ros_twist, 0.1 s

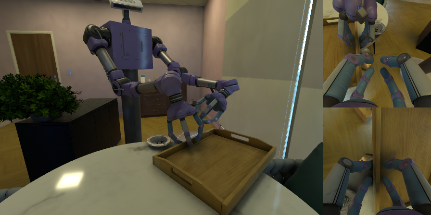R 709 -139 784, 31 9 -95, 66 -74 15, 50, tips 0 -35 179, 34 0 179, 0 34 179, -34 0 179. L 656 34 838, -21 -79 -57, -79 -21 58, 30, tips 0 25 179, 25 0 179, 0 -25 179, -25 0 179. Camera 1083 -641 1081, -72 66 -23, 68 73 -3

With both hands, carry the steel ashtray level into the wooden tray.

right_twist: {linear: {x: -0.008, y: -0.055, z: 0.120}, angular: {x: 0.06, y: -0.02, z: -0.08}}
right_gripper: {position: 0.042}
right_thumb: {thumb_x: 0.000, thumb_y: 0.021, thumb_z: 0.000}
right_index: {index_x: -0.032, index_y: 0.000, index_z: -0.001}
right_middle: {middle_x: -0.001, middle_y: -0.021, middle_z: 0.000}
right_ring: {ring_x: 0.027, ring_y: 0.001, ring_z: -0.001}
left_twist: {linear: {x: -0.006, y: -0.031, z: -0.008}, angular: {x: 0.00, y: 0.00, z: 0.00}}
left_gripper: {position: 0.030}
left_thumb: {thumb_x: 0.000, thumb_y: 0.000, thumb_z: 0.000}
left_index: {index_x: 0.000, index_y: 0.000, index_z: 0.000}
left_middle: {middle_x: 0.000, middle_y: 0.000, middle_z: 0.000}
left_ring: {ring_x: 0.000, ring_y: 0.000, ring_z: 0.000}
